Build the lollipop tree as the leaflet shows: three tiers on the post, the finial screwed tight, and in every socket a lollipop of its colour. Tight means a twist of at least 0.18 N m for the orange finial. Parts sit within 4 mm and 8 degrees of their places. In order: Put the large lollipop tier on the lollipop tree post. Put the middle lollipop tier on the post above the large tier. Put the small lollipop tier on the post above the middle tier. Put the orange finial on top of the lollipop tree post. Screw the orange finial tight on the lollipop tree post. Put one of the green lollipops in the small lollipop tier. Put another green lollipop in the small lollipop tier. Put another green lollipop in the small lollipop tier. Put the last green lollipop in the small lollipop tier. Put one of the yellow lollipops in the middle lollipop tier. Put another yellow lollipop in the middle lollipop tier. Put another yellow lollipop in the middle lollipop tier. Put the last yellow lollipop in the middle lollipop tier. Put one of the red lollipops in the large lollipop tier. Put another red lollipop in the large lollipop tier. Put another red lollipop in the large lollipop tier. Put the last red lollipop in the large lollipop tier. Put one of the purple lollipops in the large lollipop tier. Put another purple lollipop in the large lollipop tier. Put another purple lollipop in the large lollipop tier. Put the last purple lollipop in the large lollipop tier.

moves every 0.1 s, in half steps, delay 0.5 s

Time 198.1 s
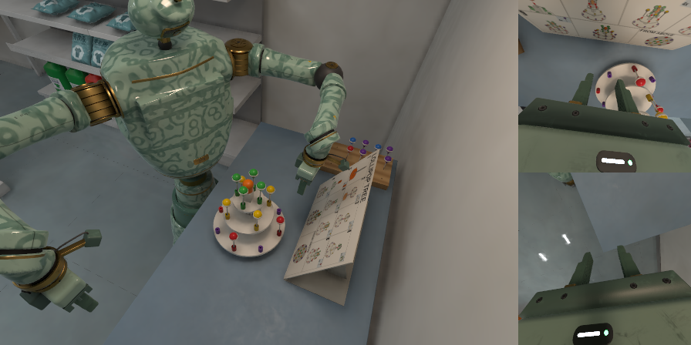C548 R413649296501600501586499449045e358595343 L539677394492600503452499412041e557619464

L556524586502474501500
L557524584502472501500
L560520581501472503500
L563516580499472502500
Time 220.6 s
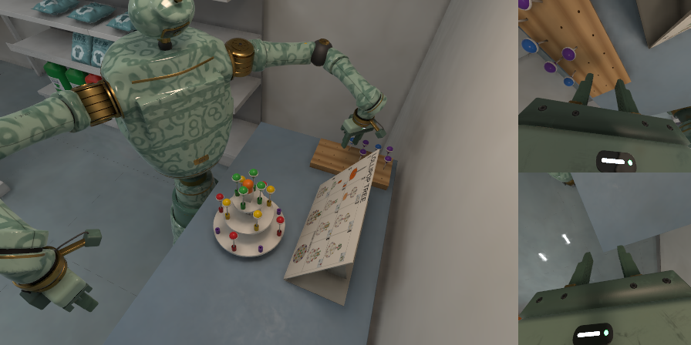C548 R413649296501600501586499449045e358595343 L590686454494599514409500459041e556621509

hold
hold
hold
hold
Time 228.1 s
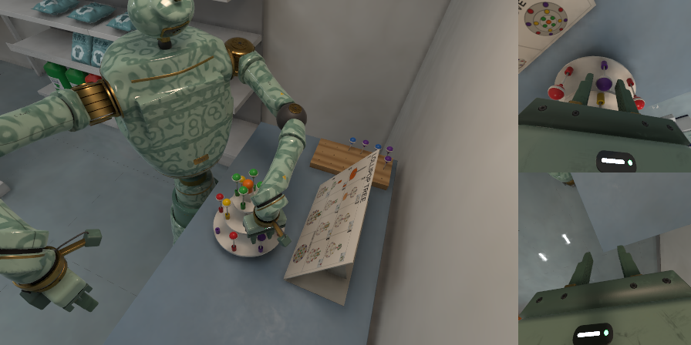C548 R413649296501600501586499449045e359593344 L504696356494600507406497465041e525631423

L508412503500498500500e518446504
L517404517500494500500e531436513
L530406534500490500500
L539412550500486500500
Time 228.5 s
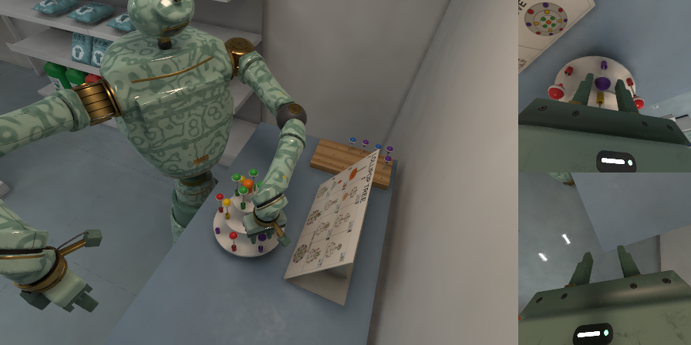C548 R413649296501600501586499449045e359593344 L504694356494600507406497465041e525631423

L545418559502484501500
L547426566502482501500
L549432571503480499500
L555444577503478499500
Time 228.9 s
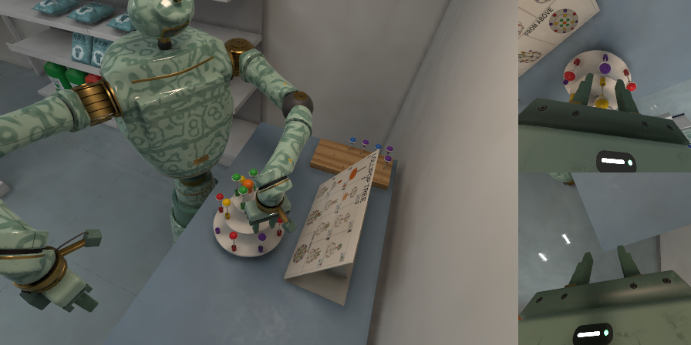C548 R413649296501600501586499450045e359594344 L506677357494600506407497463041e530620424

L558454582502476501500
L561466586502476501500
L563474586504476501500
L564482589504474501500
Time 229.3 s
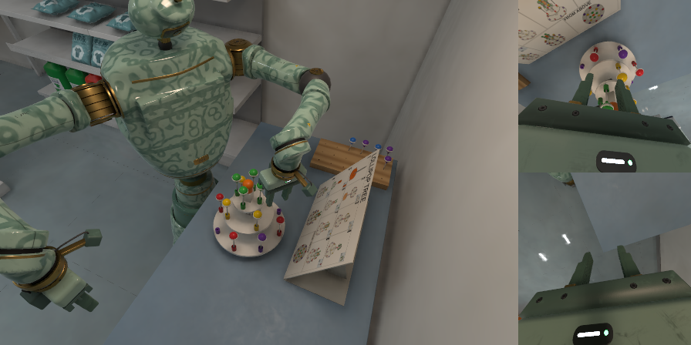C548 R413649296501600501586499450045e359594344 L516660369494600504413496452041e542609436

L564492589502474501500
L564510587502474501500
L563526586503476499500
L559536583503476499500e509520588
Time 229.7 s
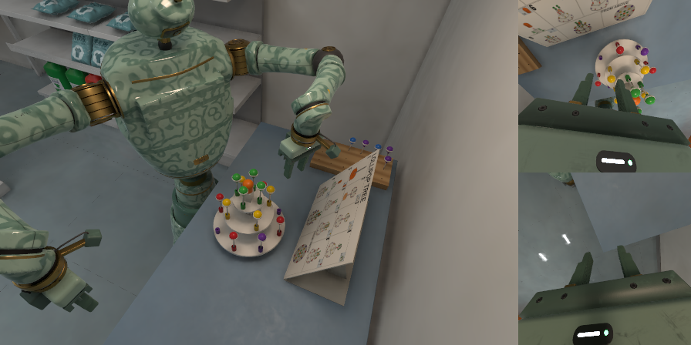C548 R413649296501600501586499450045e359594344 L528649386493600503422496437041e552602454

L554540575502478501500e503518582
L541530557500484500500e501516562
L527516537500490500500e497514539
L513506517
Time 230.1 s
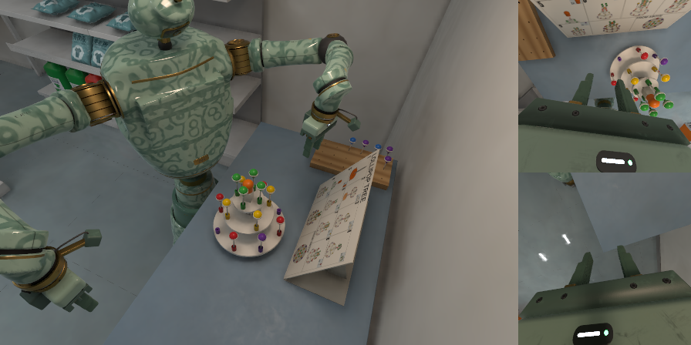C548 R413649296501600501586499449045e359594344 L542648405492600502436496423041e558602475

L504502506
hold
hold
B499501499
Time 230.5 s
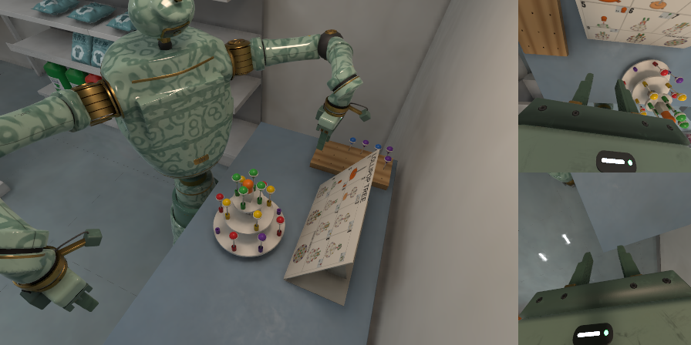C548 R413649296501600501586499449045e359594344 L554656421492600501449496414041e559606493

B495504494
B486509484
B477515474
B470521465
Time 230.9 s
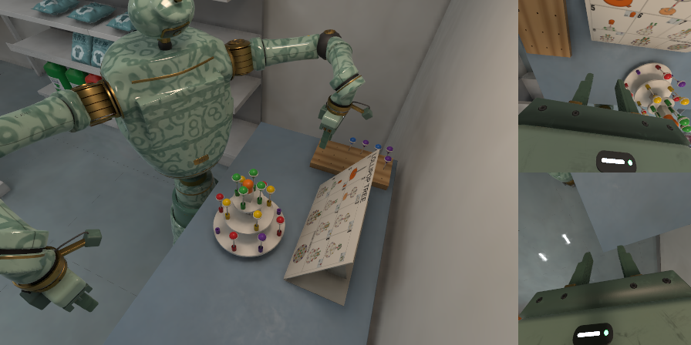C548 R413649296501600501586499449045e359594344 L555657423492600501450496413041e559608495

B464525459
B461527456
B462527455
B464525458
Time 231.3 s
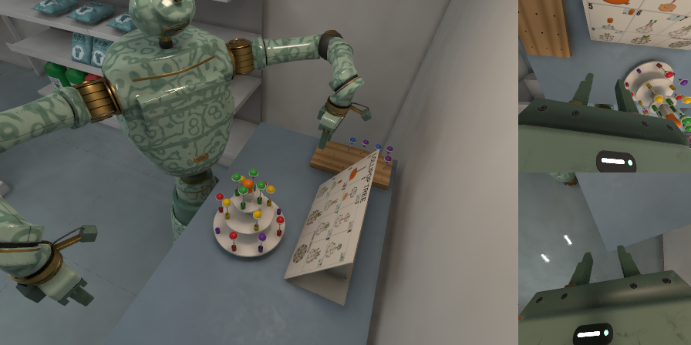C548 R408650301501600501585500447045e356594349 L554657423491600502447497415041e560607496

B469521464
B476516473
B485510483
hold
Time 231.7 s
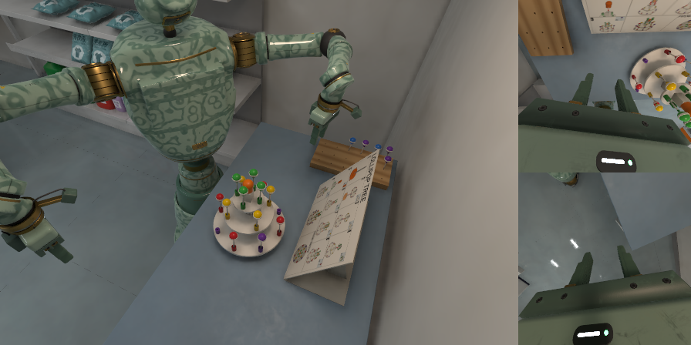C548 R388649324501600500577499436045e343594376 L548657427492600502437497422041e563607498

hold
hold
hold
hold
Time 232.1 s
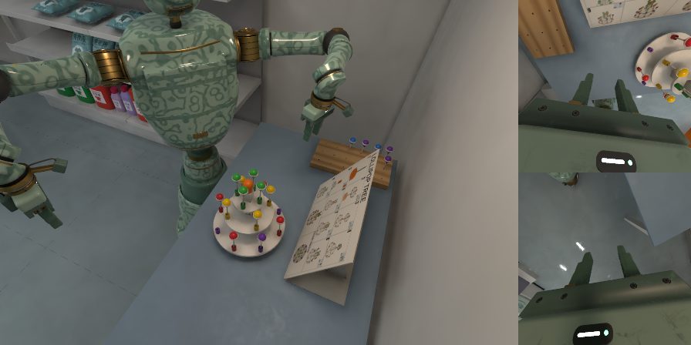C548 R374649344502600500571499429045e334594402 L544656431492600503430496429041e566607499

L499498502
hold
hold
hold
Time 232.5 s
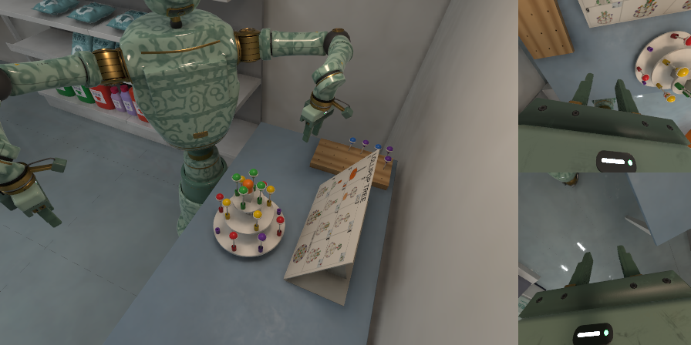C548 R374649344501600500570499429045e333594405 L544657430492600503429497429041e566607499

hold
L503498503
L512500509500496500500
L533510520500490500500
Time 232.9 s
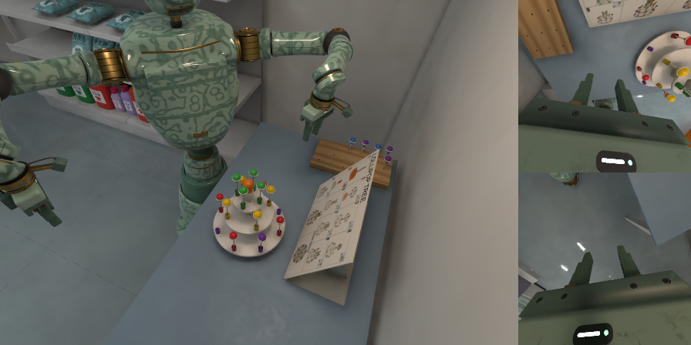C548 R374649344501600500570499429045e333594405 L544657430492600503429497429041e566607499

L555522535502486501500
L572530547502482501500
L581536553502478501500
L585536554502476501500
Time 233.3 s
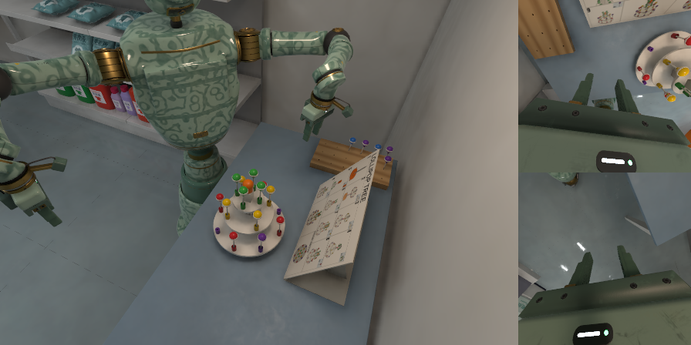C548 R374649344501600500570499429045e333594405 L544656430492600503430497429041e566607499

L585534552502478501500
L585534552502478501500
L585536552502478501500
L587536553503478499500
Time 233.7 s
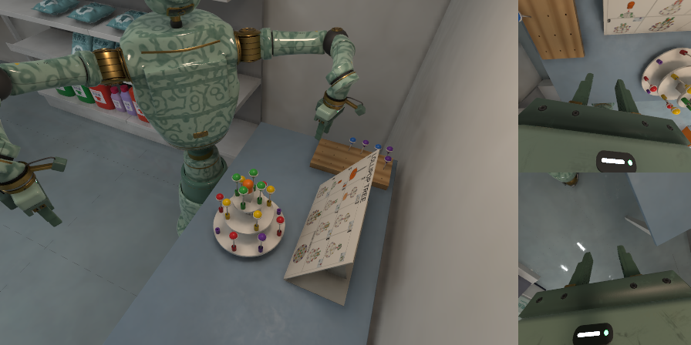C548 R374649344501600500570499429045e333594405 L557662439491600503439497421041e567610508

L585534552502478501500
L585536552502478501500
L584540551502478501500
L584542551502480501500
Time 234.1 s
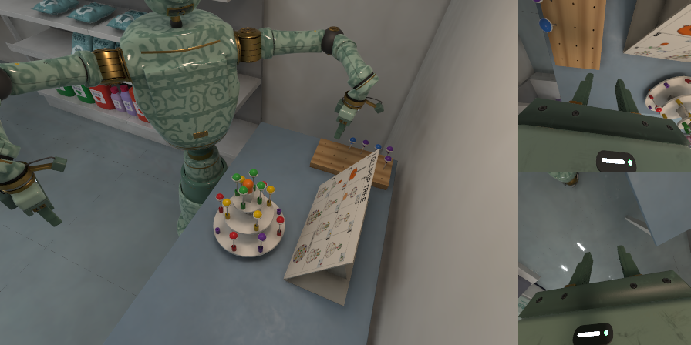C548 R374649344501600500570499429045e333594405 L576670450489599503453497412041e567614519

L582544549502480501500
L571542540502482501500
L554540532501486498500
L532536518501492498500
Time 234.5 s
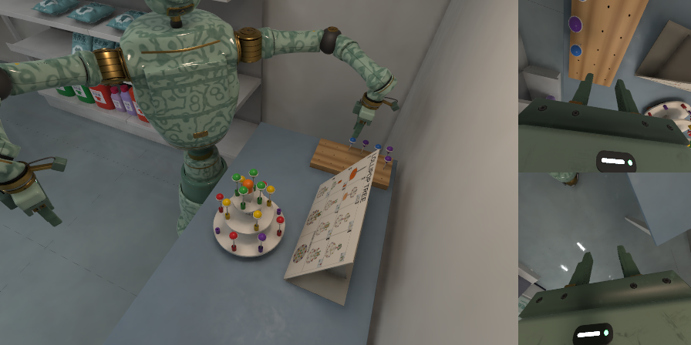C548 R374649344501600500570499429045e333594405 L595678462487599503469499405041e566616524

L509530505e500502489
L498516499
hold
hold
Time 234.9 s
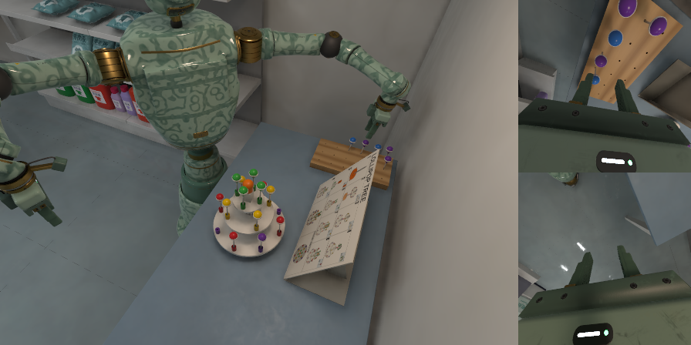C548 R374649344501600500570499429045e333594405 L612688473485599502482500402041e567618520

L500500500
L500502500
L498510499
L494520498500498500500
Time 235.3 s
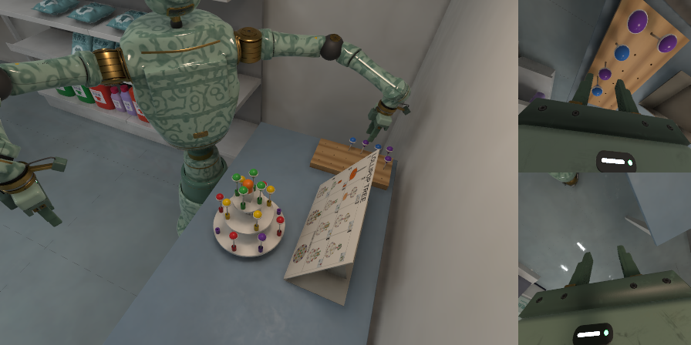C548 R374649344501600500570499429045e333594405 L614693474486599502484500401041e567619517

L494534500
L493542502
L494536500
L496524501498500499500
L498510499
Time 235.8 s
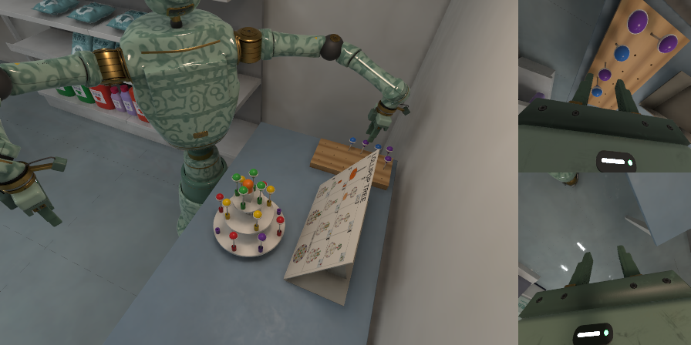C548 R374649344501600500570499429045e333594405 L614693474486599502484500401041e567620517

L499502502
hold
L500498500500500500482
hold
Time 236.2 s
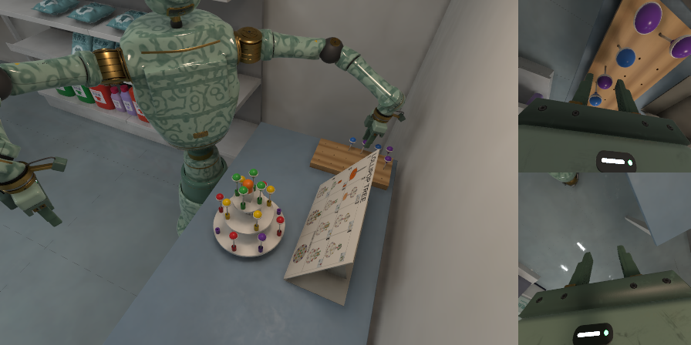C548 R374649344501600500570499429045e333594405 L613702474486599502485500401041e567622516

hold
hold
L500498500
L500484500
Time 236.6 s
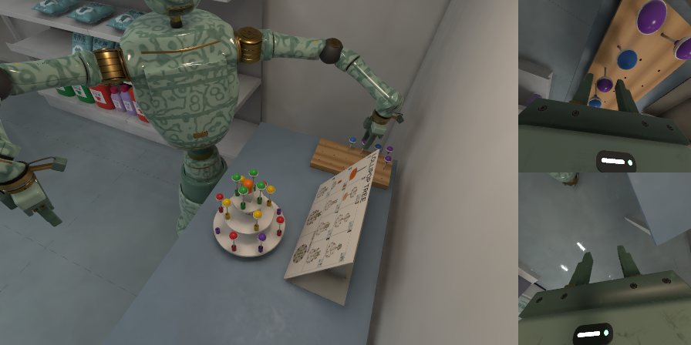C548 R374649344501600500570499429045e333594405 L612703474486599502485500401041e567622516

L500466500
L494442500
L487422495
L471418481
L451428465
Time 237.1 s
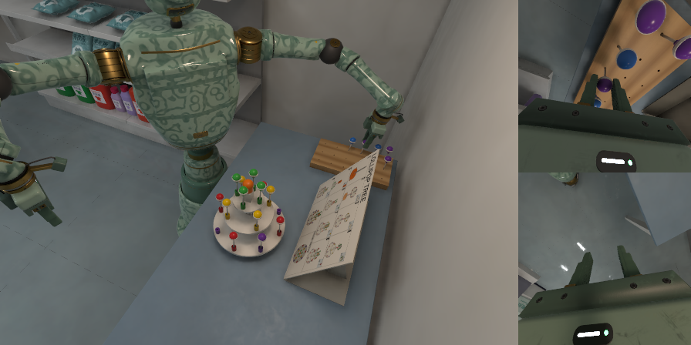C548 R374649344501600500570499429045e333594405 L612703474486599502485500401026e567622516

L433448450502496501500
L422466438502494501500
L416482432502494501500
L415494429499492502500e505494474
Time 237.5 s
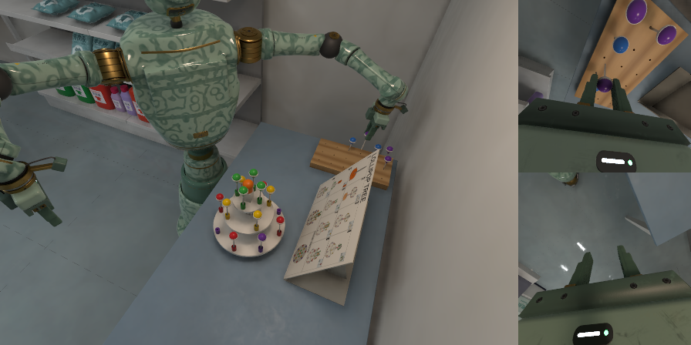C548 R374649345501600500570499429045e333594405 L610689473487599501485499401026e567619521

L415504429499492502500e506490466
L414508431500490500500e504496459
L412510432500488500500
L411512434499488502500
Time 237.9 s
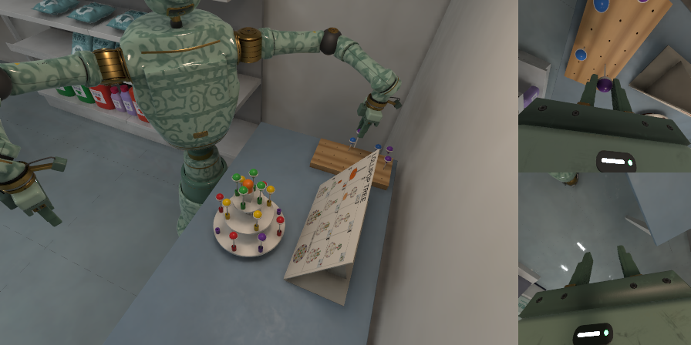C548 R374649344501600500570499429045e333594405 L596679461487599501488500401026e566616523

L412514438499488502500
L412514438500488500500
L412512437500486500500
L413512435500486500500
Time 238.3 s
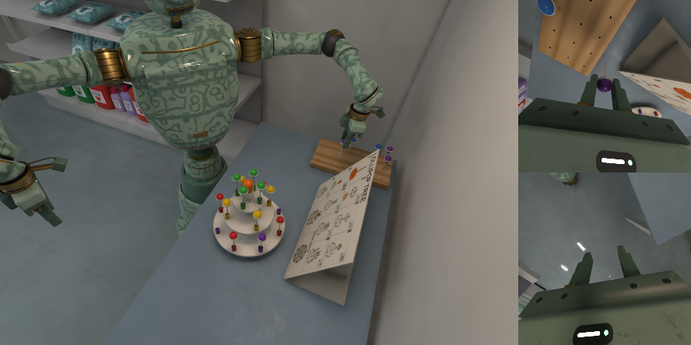C548 R374649344501600500570499429045e333594405 L577680445488599501496500400026e567615516

L416510433500486500500e487494425
L416506432500484500500
L420502427500482500500
L426500422500482500500
